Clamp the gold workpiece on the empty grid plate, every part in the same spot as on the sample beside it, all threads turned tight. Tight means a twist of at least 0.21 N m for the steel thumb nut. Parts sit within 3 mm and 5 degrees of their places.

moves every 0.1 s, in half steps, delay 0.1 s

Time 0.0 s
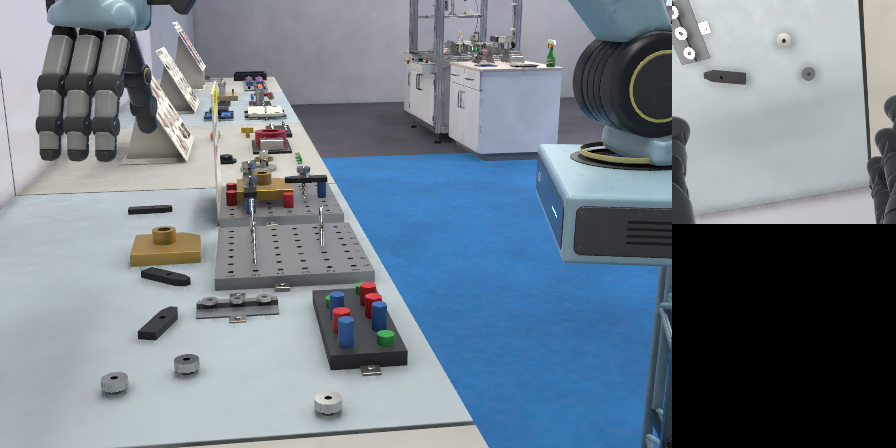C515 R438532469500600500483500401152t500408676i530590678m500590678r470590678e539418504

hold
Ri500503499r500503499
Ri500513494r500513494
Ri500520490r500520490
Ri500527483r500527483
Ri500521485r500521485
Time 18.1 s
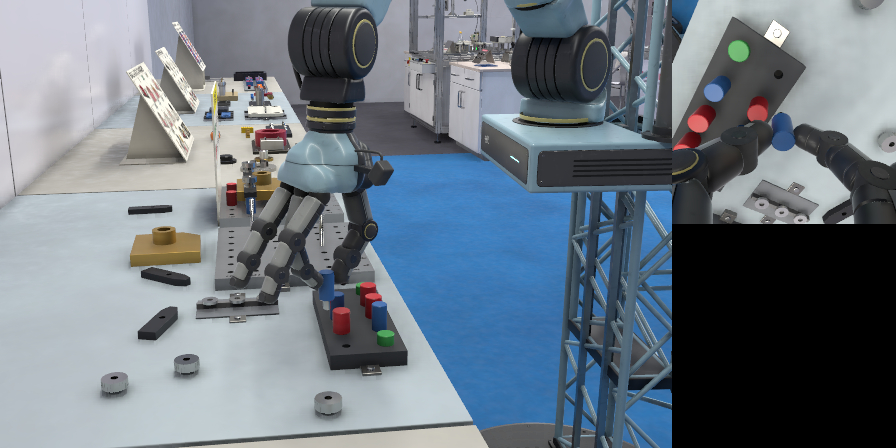C515 R495579483496600497420495440015t500479676i530603673m500517678r470606671e545428553

R432500605i500495502r500497501
R436500609
R444500615r500497501
R451498616r500495502
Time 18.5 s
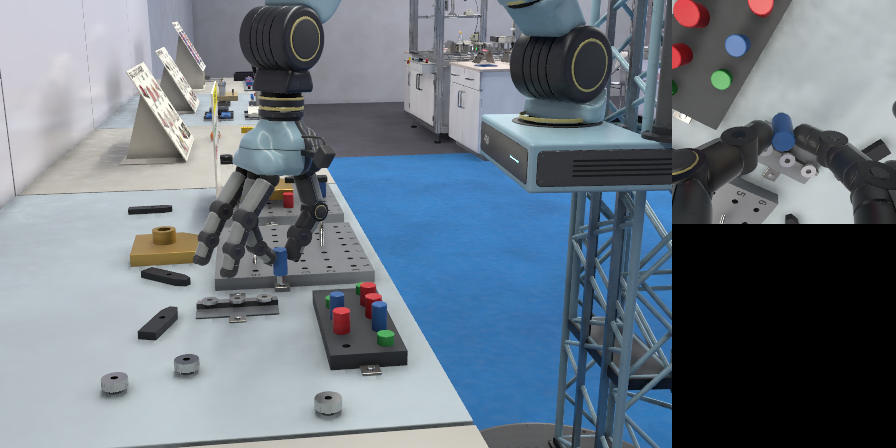C515 R480579506496600497420495440015t500479676i530595676m500517678r470601674e538426566

R459500618
R464502621r500495502
R475512617
R482520603
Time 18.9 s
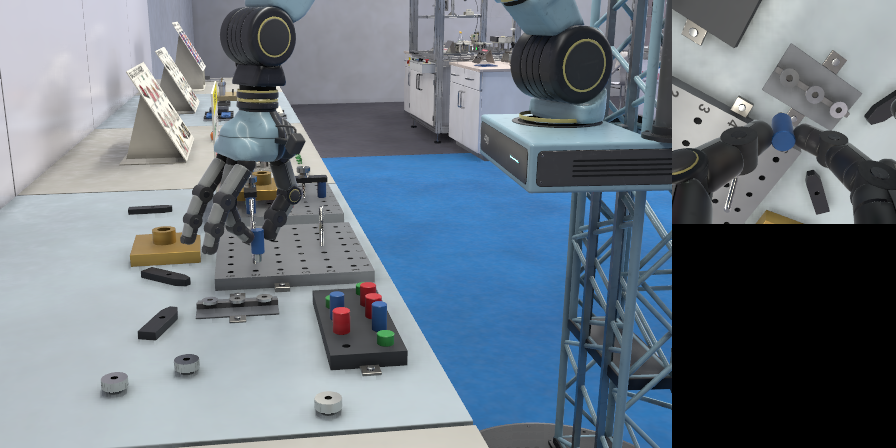C515 R470579532496600497420495440015t500479676i530595676m500517678r470596675e535423580

R489530566
R497534532
R499528511
R499518502
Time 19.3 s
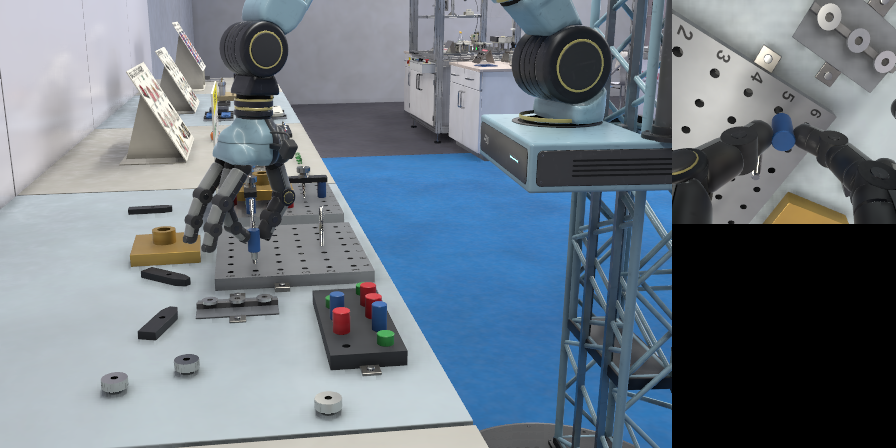C515 R468585548497600497420495440015t500479676i530595676m500517678r470595676e532424586

R500508500
hold
hold
hold
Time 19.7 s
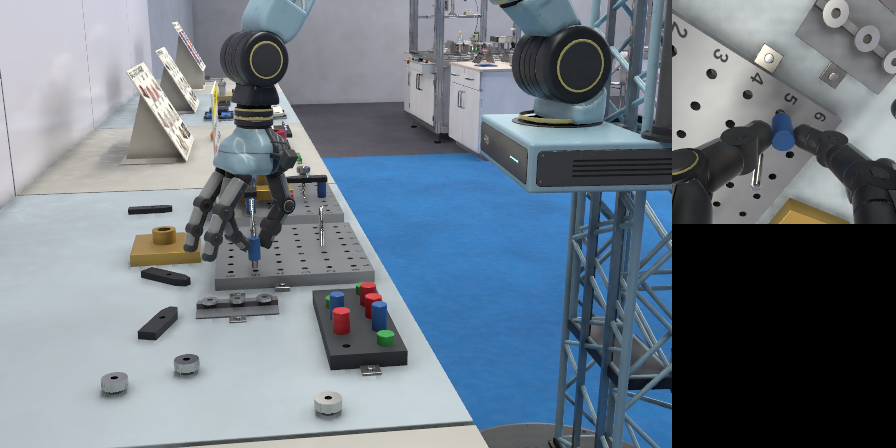C515 R468588548496600497420495440015t500479676i530595676m500517678r470595676e530425586

R502502501499500502500
R502506501
R502508501499500502500
R500512500
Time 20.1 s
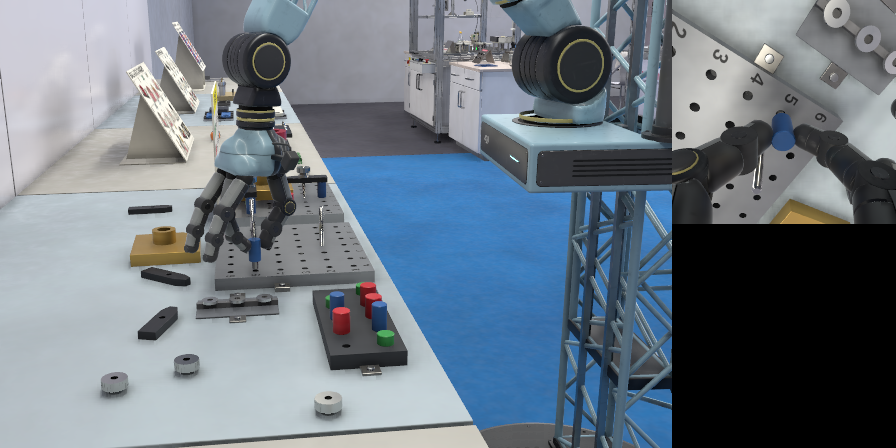C515 R468588548496600497420495440015t500479676i530595676m500517678r470595676e530425585

R500516500
R502518501
R502512501
R500504500
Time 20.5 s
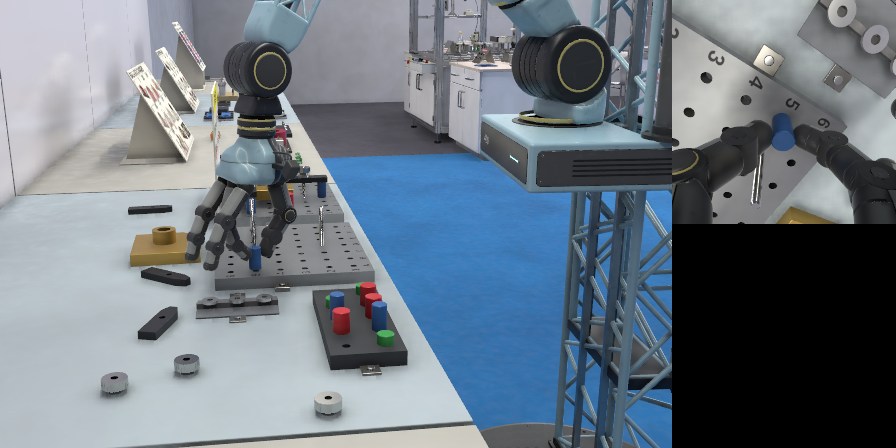C515 R468592548495600497420494440015t500479676i530595676m500517678r470595676e528427584

hold
hold
R500500500t500505498m500492497
R500502500t500502499m500497499
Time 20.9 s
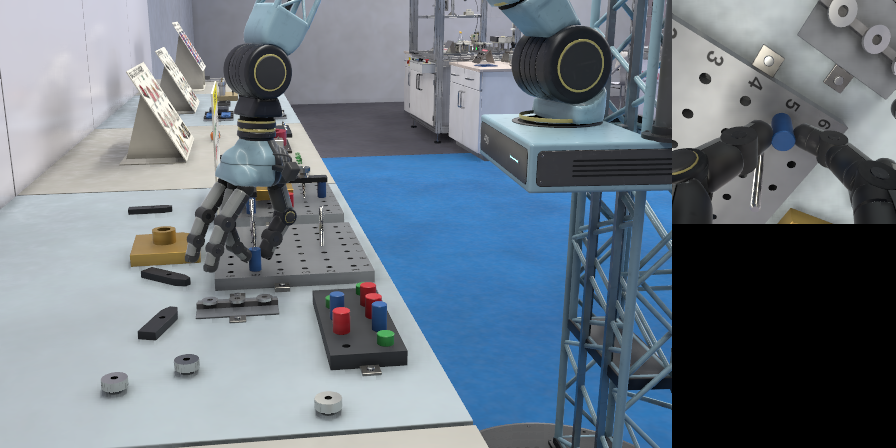C515 R468592548495600497420494440015t500479676i530595676m500517678r470595676e528427584

Rt500499500m500501500
R500498500
R500496500t500499500m500501500
R500492500t500499500m500501500
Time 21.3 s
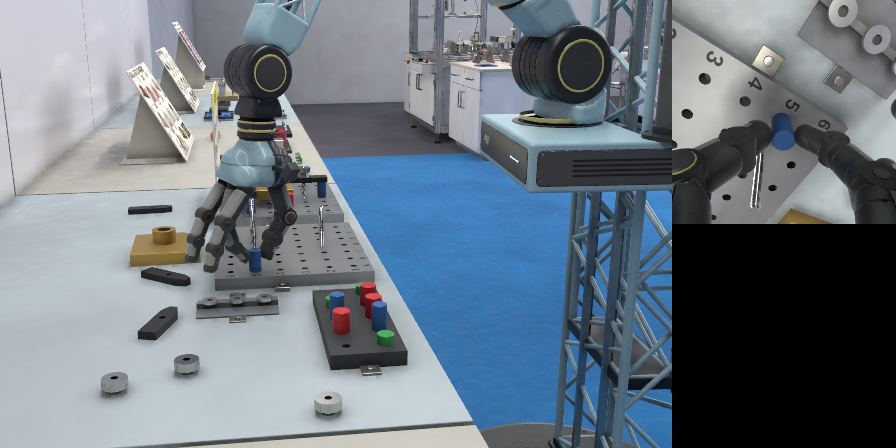C515 R468592548495600497420494440018t500478676i530595676m500519678r470595676e528428584

R500480500t500497500m500503500
R504466497t500493500i500510495m500507500r500510495
R519458480t500492500i500519489m500508500r500519489
R535456457500498500500t500495500i500520488r500520488
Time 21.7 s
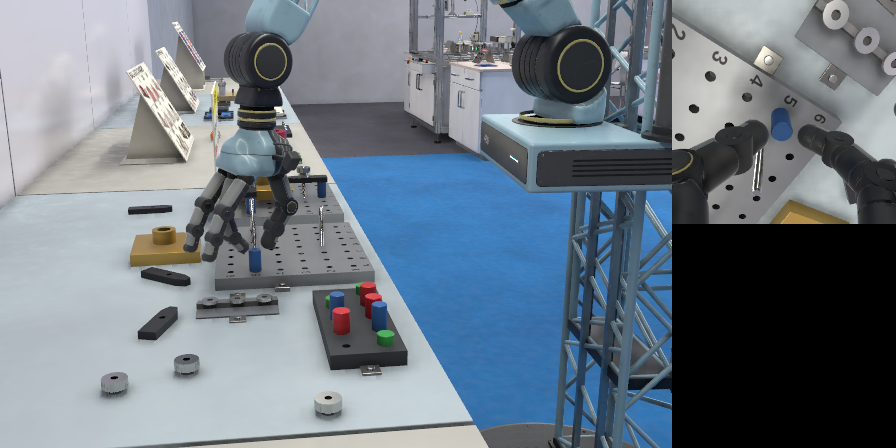C515 R469587547495600496420494440027t500473676i530600674m500523678r470600674e530425585

R553466430501494498500i500518488r500518488
R567480411501494498500i500512491r500512491
R575494399500494500500i500508494r500508494
R578498398500494500500
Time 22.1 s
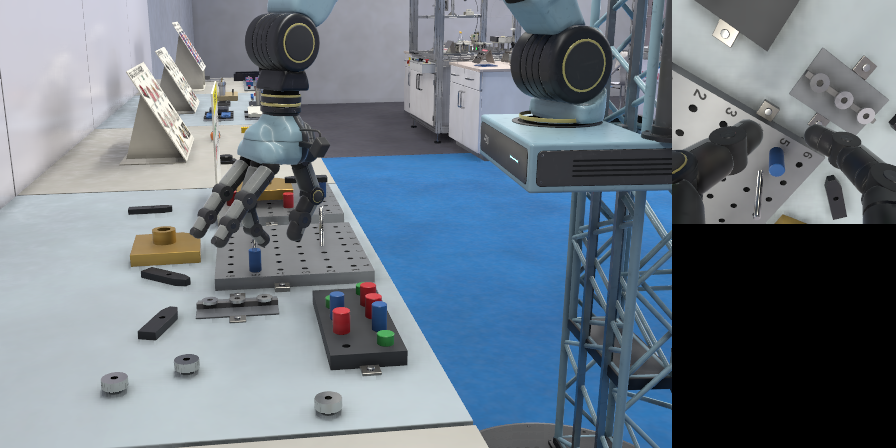C515 R481581531495600496422494437034t500470676i530621660m500528678r470621660e539421580

R577498400501494498500i500502498r500502498
R577498400501494498500
R578500398498492499500r500501499
R577500400498492499500r500505496
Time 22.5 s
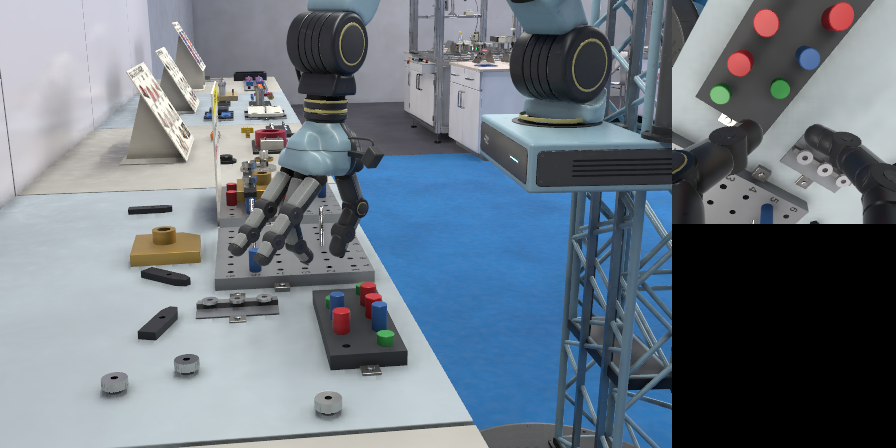C515 R498581509496600497425495434035t500470676i530624658m500528678r470621660e546421568

R571500408500494500500r500505496
R564502418500496500500r500502498
R545510442498496499500
R525516468
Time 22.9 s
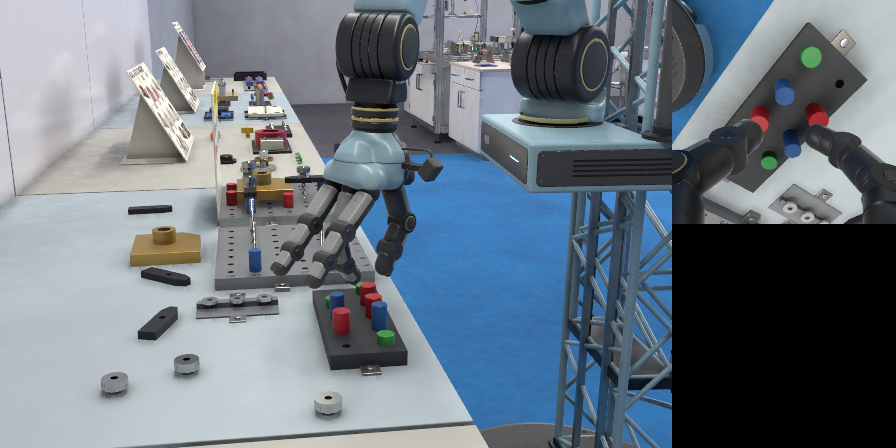C515 R512581490496600497428495431035t500470676i530624657m500528678r470624658e552422557

R509516487r500502498
R504514496r500503497
hold
hold
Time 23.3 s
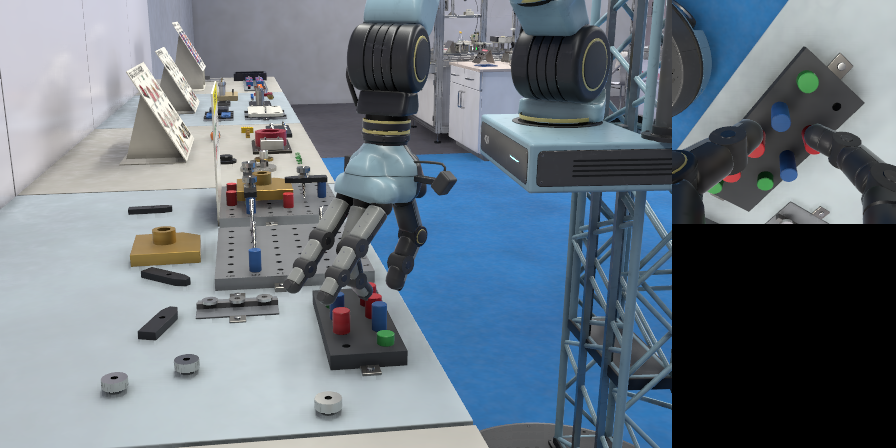C515 R515585487496600496429495430035t500470676i530624657m500528678r470622659e552424553

R499500502
hold
Rt500502500m500498500r500502498
R500502500t500505500m500495500
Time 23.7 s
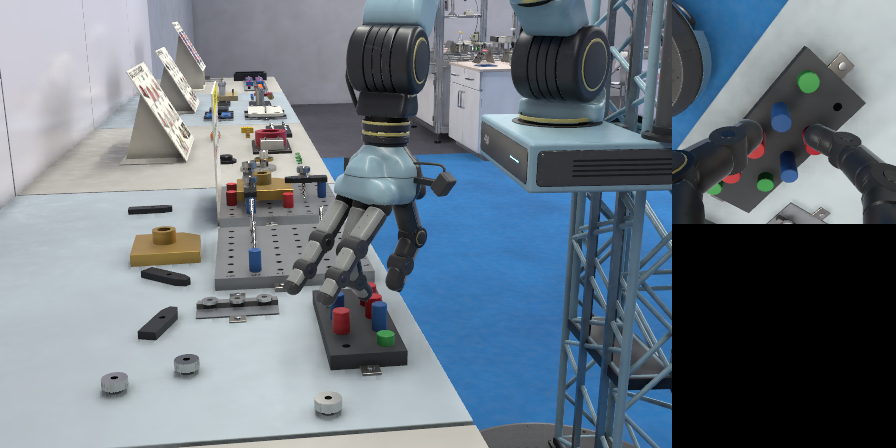C515 R514585487496600496429495430034t500470676i530624657m500528678r470622659e552425553

R500508500503498499500m500495500
R500528500t500505500m500495500r500503497
R500542500500500500500t500505500m500495500
R502534501t500505500m500495500
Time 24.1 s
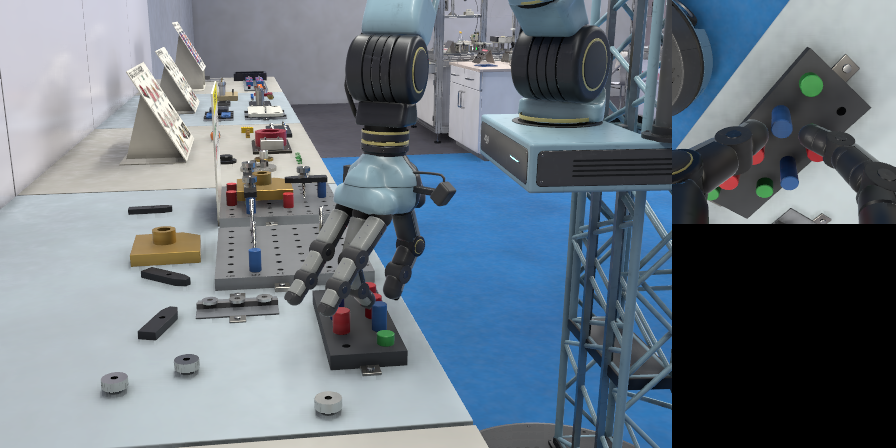C515 R514589487497600497429496430024t500475676i530624657m500522678r470621660e550426551

R499516502t500505500m500495500
R499504502t500505500m500495500
Rt500501500m500498499
R500502500t500503498i500498502m500493497r500503498
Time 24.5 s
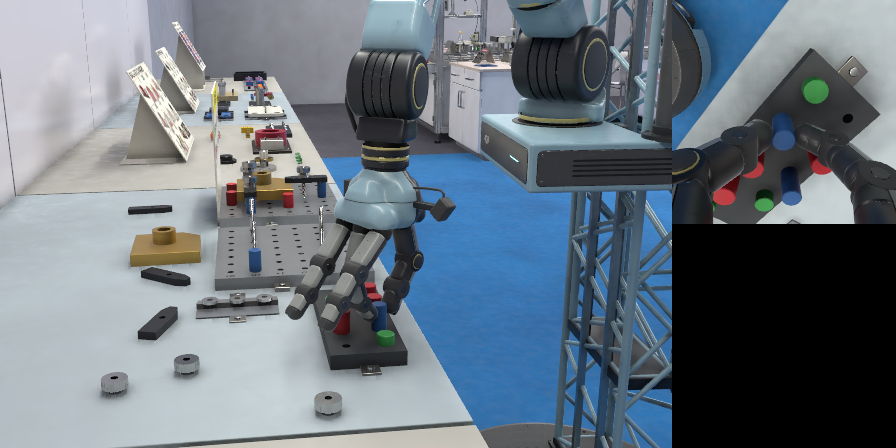C515 R514592487497600497429495430016t500479676i530624657m500519679r470621661e549429548

Rt500506497i500493506m500489495r500499501
Rt500507497i500493506m500488495r500494505
R500498500i500492506r500492506
R500484500t500507498i500492506m500489496r500491507
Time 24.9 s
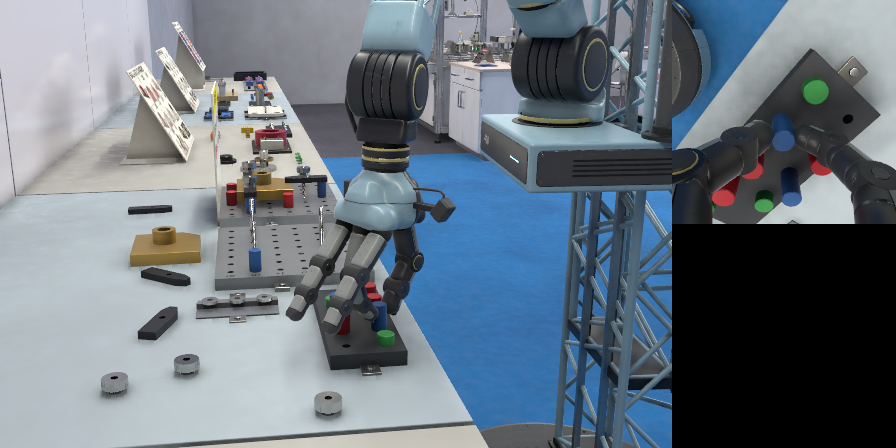C515 R514592487497600497429495430015t500479675i530618662m500517678r470618663e549429548

R499468502i500492506r500493505
R500450509i500492505r500493505
R496438521i500492505r500496503
R489430548i500492505r500497502
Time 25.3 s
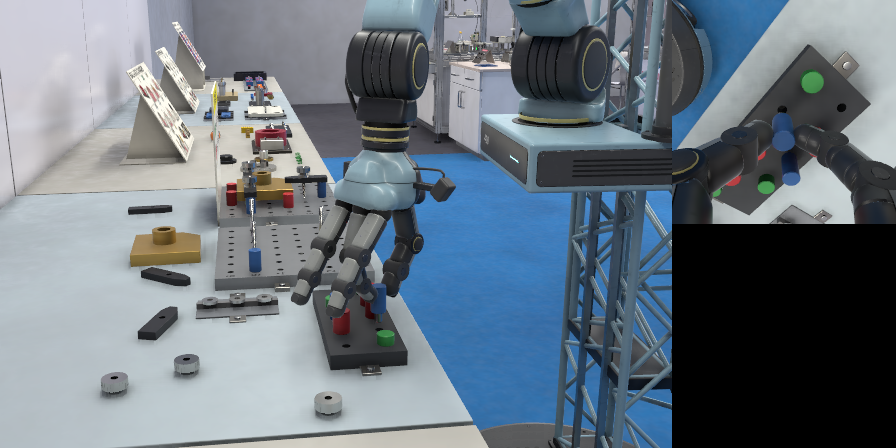C515 R514585488496600497429495430015t500479676i530608669m500517678r470609670e551425552

R481432578i500492505r500499500
R477444600i500492504
R471458611i500495502r500498501
R466472613i500497501r500495503
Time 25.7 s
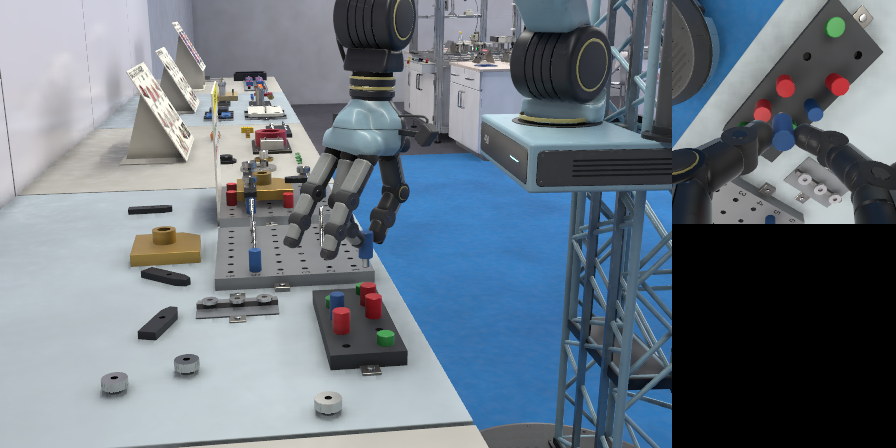C515 R510571505496600496429495430015t500479676i530599675m500517678r470607671e556416568

R462480615i500497501r500494503
R461486614
R461490614r500497501
R458494615r500496502
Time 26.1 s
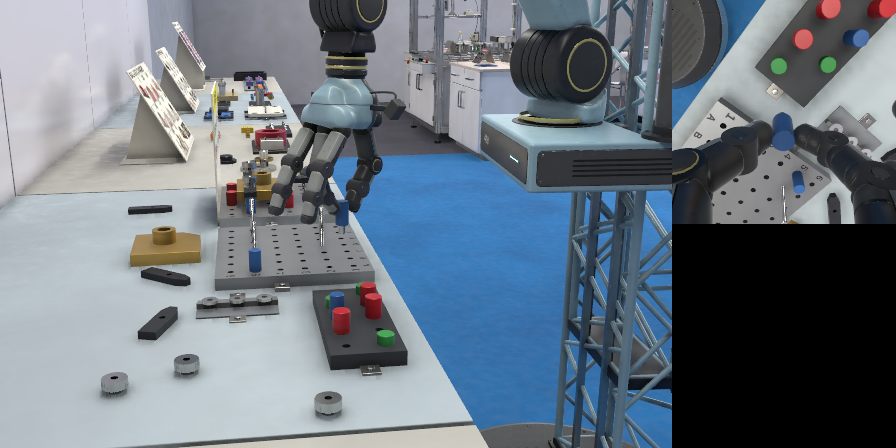C515 R502567530497600496429495430015t500479676i530595676m500517678r470600674e560410583

R452496613r500495502
R451498612
R450498609
R446498607
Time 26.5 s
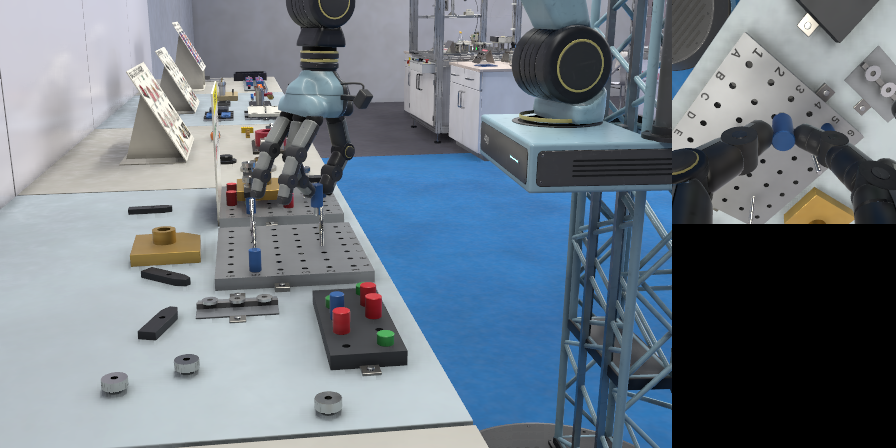C515 R492567555497600496429495430015t500479676i530595676m500517678r470595676e559408593

R444500608
R442500607
R440500606
R436500605
